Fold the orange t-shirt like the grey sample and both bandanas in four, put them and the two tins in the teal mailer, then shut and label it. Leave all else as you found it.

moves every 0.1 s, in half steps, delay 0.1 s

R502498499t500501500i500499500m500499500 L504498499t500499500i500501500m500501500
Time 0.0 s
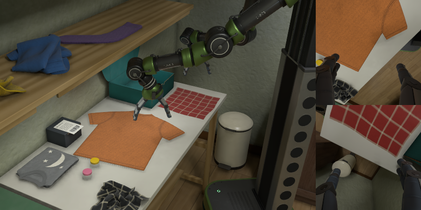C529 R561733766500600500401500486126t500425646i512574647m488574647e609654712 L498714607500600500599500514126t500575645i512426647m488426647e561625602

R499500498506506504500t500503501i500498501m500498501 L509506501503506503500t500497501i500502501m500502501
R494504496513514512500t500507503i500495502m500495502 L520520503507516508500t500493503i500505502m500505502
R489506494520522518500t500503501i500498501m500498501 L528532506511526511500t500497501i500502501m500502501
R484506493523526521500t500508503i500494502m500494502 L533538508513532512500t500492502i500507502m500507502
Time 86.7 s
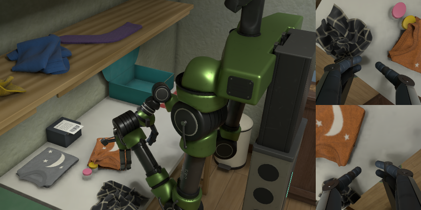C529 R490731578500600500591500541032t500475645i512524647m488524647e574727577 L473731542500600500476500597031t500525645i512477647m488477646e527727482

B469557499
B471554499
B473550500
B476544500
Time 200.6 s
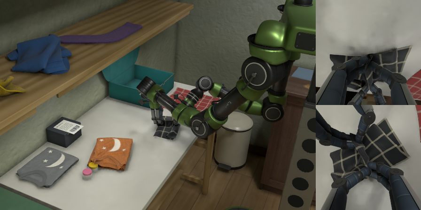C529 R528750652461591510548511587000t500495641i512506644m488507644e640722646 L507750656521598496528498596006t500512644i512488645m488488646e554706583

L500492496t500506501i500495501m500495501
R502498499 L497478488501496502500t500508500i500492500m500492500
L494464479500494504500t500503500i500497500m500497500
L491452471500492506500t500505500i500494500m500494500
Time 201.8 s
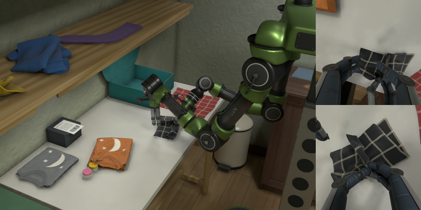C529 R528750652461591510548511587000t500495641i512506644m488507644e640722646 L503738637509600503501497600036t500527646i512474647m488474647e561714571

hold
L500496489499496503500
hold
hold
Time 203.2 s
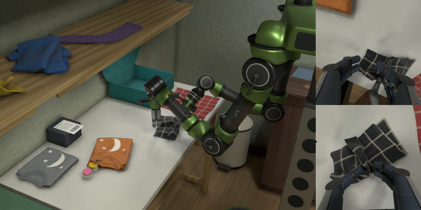C529 R529748652461592510549511586023t500479646i512519647m488519647e641722645 L503736632506600504493497600036t500527646i512474647m488474647e565716567

R514462503488522492500t500497500 L506500500t500501500i500499500m500499500
R511468511487528490500 L512502497503494501500
R507478519487534490500t500498500 L517504495503488503500t500502500i500498500m500498500
R505488524487538490500t500499500i500501500 L525506492506484504500
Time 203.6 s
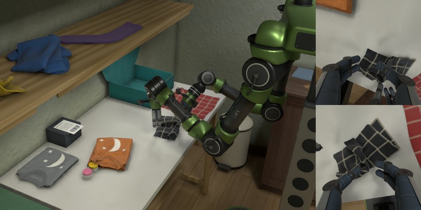C529 R531742652467594509560513579032t500475646i512524647m488524647e640722646 L503736632506600504493496600037t500528646i512473647m488473647e566716566

R503496529489540489500t500499500i500501500m500501500 L529508493506484504500t500502500i500498500
R500500532489542489500 L531508492506482504500
R498500533489542489500t500499500i500501500m500501500 L531508492506482504500t500502500i500498500m500498500
R496500534487542490500 L531508492506482504500
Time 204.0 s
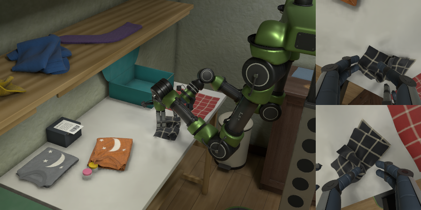C529 R532741657475596509577514563034t500474646i512525647m488525647e637722646 L507738632503600508484493598041t500530646i512471647m488472647e572719563

R498500533487540490500t500499500i500501500m500501500 L531508492507482506500t500502500i500498500m500498500
R499500535489540489500 L532506494507482506500
R499500535489540489500t500499500i500501500m500501500 L531508492507484506500t500502500i500498500m500498500
R499500535489542489500 L531508492506484504500
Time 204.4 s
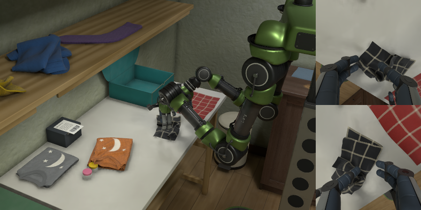C529 R531742662483598507590512542036t500473646i512526647m488526647e634722647 L512739631499599511474489596045t500532646i512469647m488470647e579721558

R498502533487542490500i500501500m500501500 L531508492506484504500t500502500i500498500m500498500
R498502533487540490500 L531506492506482504500
R500502532489538489500 L531508492506482504500
R501500523493528492500 L524504495
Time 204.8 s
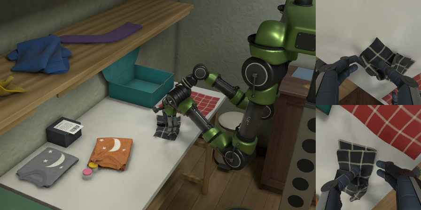C529 R531742668491600503598508519037t500472646i512526647m488527647e630721649 L517741630495599514465485592048t500533646i512468647m488468647e586722553

R501498513
hold
hold
hold
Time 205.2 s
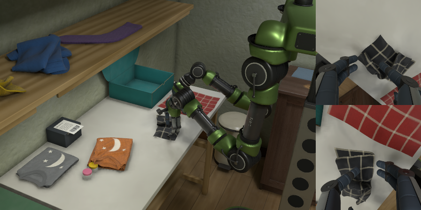C529 R530742671495600500600505506037t500472646i512527647m488527647e627721650 L520741629493599516460483590049t500534646i512467647m488468647e589722550

R499514498501502497500 L507514502495498498500t500501500i500499500m500498500
R497530499500504494500 L512526502490494496500t500502500i500498500
R496544500499504492500 L517538504485492495500
R494546502499504492500 L517540504485490495500
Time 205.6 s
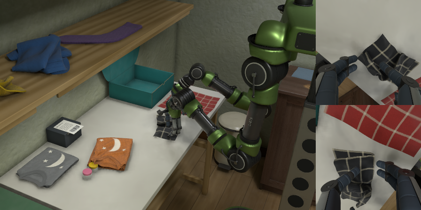C529 R530745671497600501600503505037t500472646i512527647m488527647e627721649 L521744629495599512458487590051t500535646i512466647m488466647e589722550

R496540501 L514536503490494496500
R500530500 L508530499
R502526499500502500500 L504526499
R502522499 L504522499
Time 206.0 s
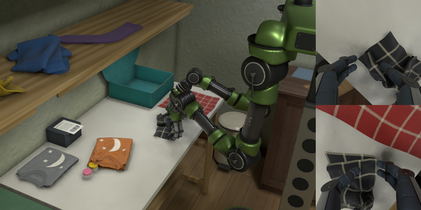C529 R529752671500600500600500504037t500472646i512527647m488527647e627721650 L523750630497600507455493589052t500535646i512466647m488466647e589722551

R502516499 L502514499
L502508499
hold
hold
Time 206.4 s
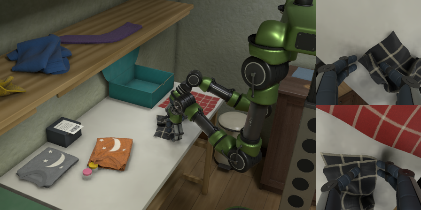C529 R529754671500600500600500503037t500472646i512527647m488527647e627721649 L523752630497600506455493589052t500535646i512466647m488466647e589722550

Rm500499500
hold
Rt500503499i500498499m500497499 Lt500497499i500502499m500502499
R504502499t500508498i500494499m500494499 Lt500493499i500505499m500505499
R506502500t500515495i500489497m500489497 Lt500499500i500501500m500501500
R508500499t500521492i500483495m500483495 Lt500492498i500506499m500507499
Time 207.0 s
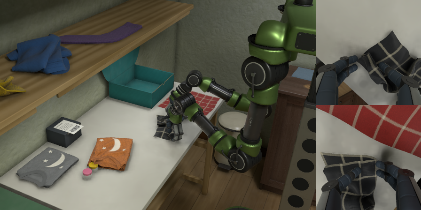C529 R530754671500600500600500503029t500477644i512523646m488524646e627721649 L523753630497600507455493589046t500531645i512468646m488469646e589722550

R508500499t500519493i500484495m500484495 Lt500497500i500503500m500503500
R508498499t500511496i500489497m500489497 Li500504500m500504500
R508498499t500504500i500494499m500494499 L502498499t500497501i500504501m500504501
R508498499t500500503i500497501m500498501
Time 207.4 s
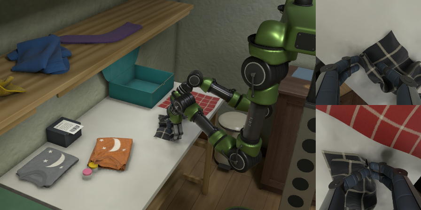C529 R531754671500600500600500503000t500495638i512510642m488510642e629721649 L523753630497600507455493589038t500528645i512472646m488473646e589722550

R508498499t500500502i500498501 Lt500496500i500504500m500505500
R508500499t500499502 L502498499t500498500i500502500m500502500
R508500499t500501501i500497500m500497500 Lt500489497i500509498m500509498
R508500499t500500501i500498500m500498500 Lt500481493i500515495m500515495
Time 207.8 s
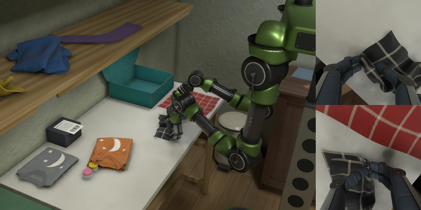C529 R532754671500600500600500503000t500493641i512509644m488510644e629721649 L523752630497600507455493589030t500524645i512476647m488477647e589722550

R508500499t500505499i500495499m500495499 Lt500478491i500518494m500518494
R508500499 Lt500483493i500514495m500515495
R506500500t500510495i500490496m500490496 Li500510497m500510497
R508500499t500510495 Lt500493498i500508498m500508498
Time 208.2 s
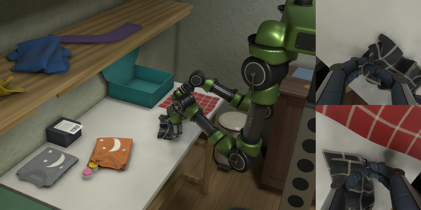C529 R533754671500600500600500503000t500494642i512509645m488509645e630721649 L523752630497600507455493589000t500504638i512491642m488493642e589722550

R506500500
Rt500513494i500487495m500487495 Lt500492497i500509497m500509497
Rt500514493i500487494 L502496499t500491496
Ri500487494 Lt500490496i500510497m500510496
Rt500515493i500486494m500486494
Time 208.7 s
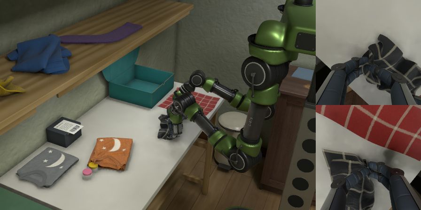C529 R533754671500600500600500503000t500494642i512508645m488508645e631722648 L523752630497600507455493589000t500504639i512492643m488493643e589722550

Li500511496m500511496
Lt500489495
Rt500515492i500486493 Li500511495m500512495
Lt500488494i500512495
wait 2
R501488502 L497488499
R499476503 L495478498
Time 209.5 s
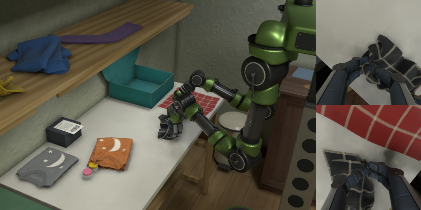C529 R533754671500600500600500503000t500494642i512508645m488508645e631722649 L523752630497600507455493589000t500504641i512493644m488493644e589722550

R495466504 L492468497
R493460505 L491466495
R491458506 L488464496
R488456507 L484462498
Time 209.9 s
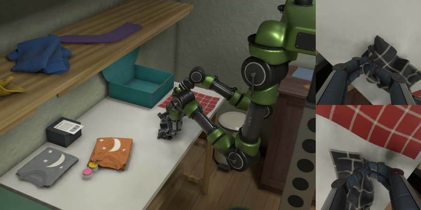C529 R532749672500600500600500503000t500495642i512508645m488508645e629721649 L521747629497600507455493589000t500504641i512493644m488493644e588722551

R480454510501500504500 L476460499501498502500
R471452514500500506500 L468456500501496504500
R464450517502502510500 L460454501502494506500
R460450518503502512500 L454452503502494506500
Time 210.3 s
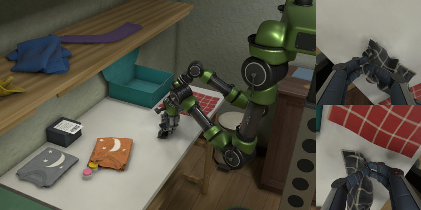C529 R529741674498600500600502503000t500495642i512508645m488508645e624720651 L517741629496600507454492589000t500504641i512493644m488493644e585722554

R456448520503502512500 L450450505502494506500
R455448522503502512500 L449450503502494506500
R455450522503502512500 L449450503503494507500
R454450520503500512500 L448450504503494507500t500488494
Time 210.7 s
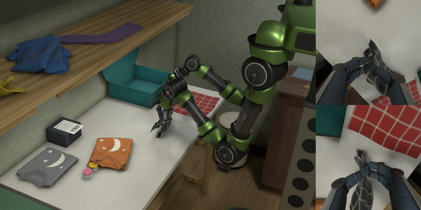C529 R521733677491600502600509502000t500495642i512508645m488508645e618719653 L508733630492599508451489587000t500504640i512493644m488493644e579721559

R452452519503500512500 L447452506503494507500
R449454518502500510500 L443454508503494507500
R447456519504500509500 L441456508501492508500m500513494
R447458519504500509500 L439458509502492510500
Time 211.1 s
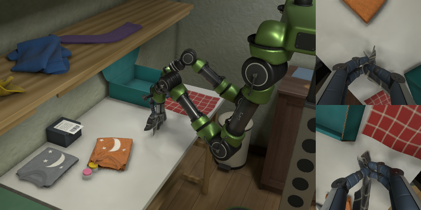C529 R514726680486599503599514502000t500495642i512508645m488508645e611716656 L500726631488599509449486585000t500504641i512492645m488493644e572719564

R447458519504500509500 L439458509502494510500i500513494
R450460515501500508500 L444462510502494510500
R464470512 L459470505
hold
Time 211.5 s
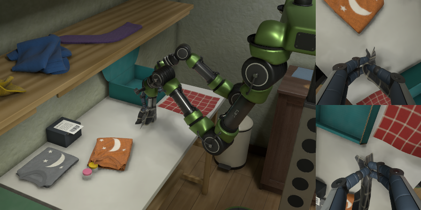C529 R503719683481598504598519502000t500495642i512508645m488508645e603713658 L489719633482598510447482583000t500504641i512493645m488494644e565716568

R494492502
hold
hold
hold
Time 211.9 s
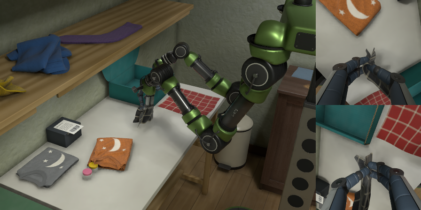C529 R502718684480598504598520502000t500495642i512508645m488508645e601711659 L487717633481598510446482582000t500504641i512493645m488494644e563715569

hold
hold
hold
hold
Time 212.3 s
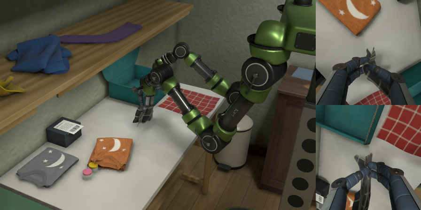C529 R502718684480598504598520502000t500495642i512508645m488508645e600711659 L487717633481598510446482582000t500504641i512493645m488494644e563715569

hold
hold
hold
hold
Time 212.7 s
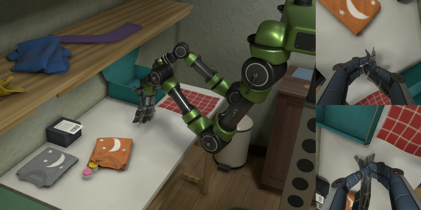C529 R502718684480598504598520502000t500495642i512508645m488508645e600711659 L487717633481598510446482582000t500504641i512493645m488494644e563715569

hold
hold
hold
hold
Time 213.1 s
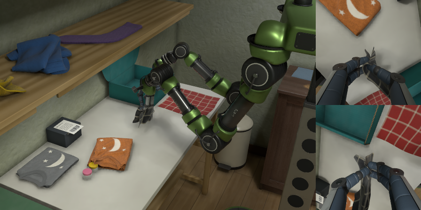C529 R502718684480598504598520502000t500495642i512508645m488508645e600711659 L487717633481598510446482582000t500504641i512493645m488494644e563715569

hold
hold
hold
hold
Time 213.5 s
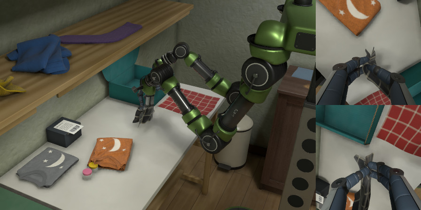C529 R502718684480598504598520502000t500495642i512508645m488508645e600711659 L487717633481598510446482582000t500504641i512493645m488494644e563715569

hold
hold
hold
hold
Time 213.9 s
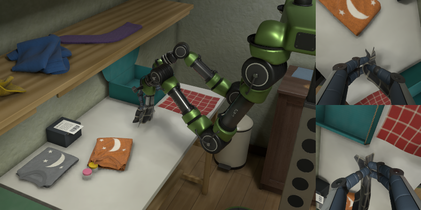C529 R502718684480598504598520502000t500495642i512508645m488508645e600711659 L487717633481598510446482582000t500504641i512493645m488494644e563715569

R494510502 L493510498
R486522503 L484522498
R480532504 L480532497
R482534503 L481536497
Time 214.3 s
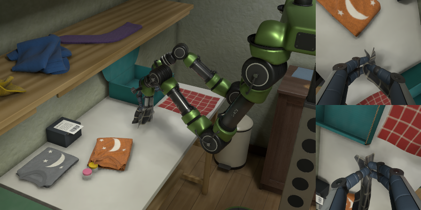C529 R500720684480598504598520502000t500495642i512508645m488508645e600711659 L485719633481598510446482582000t500504641i512493645m488494644e563715569

R491536499501500504500 L490536496501500502500
R501536497502500506500 L500536494501502504500
R514536497502500506500 L512536491502502506500
R522536496502500506500 L522536489502504506500
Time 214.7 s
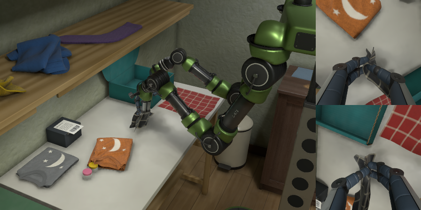C529 R498726684478597504598522502000t500495642i512508645m488508645e601712658 L483725632480598510447481582000t500504641i512493645m488494644e564716568

R532538494504500509500 L530538488503502507500
R539542491503500514500 L535540486506502509500
R545544489504500516500 L543544483508502510500
R549544487504500516500 L547544483510504509500
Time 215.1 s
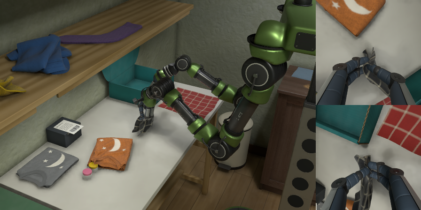C529 R502731683474596506597526502000t500495642i512508645m488508645e609716656 L487731631477597512448478583000t500504641i512493645m488494644e571718563

R552544486504500516500 L551544482510504509500
R553544488504502516500 L551544482510504509500
R555542487504500516500 L553542481510504509500
R554538485503500514500 L555540480511504506500
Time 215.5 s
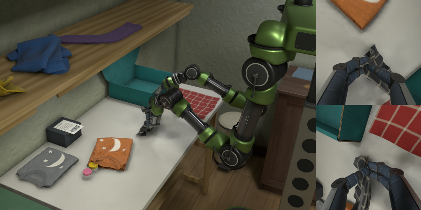C529 R510739680465593508594535503000t500495642i512508645m488508645e623720652 L495739629472594518452470582000t500504641i512493645m488494644e582721555

R556536484503500512500 L554536479511504506500
R558534483503500512500 L556536478511504506500
R556534484503500512500 L555534480511506506500
R555532487503500512500 L555532480511506506500
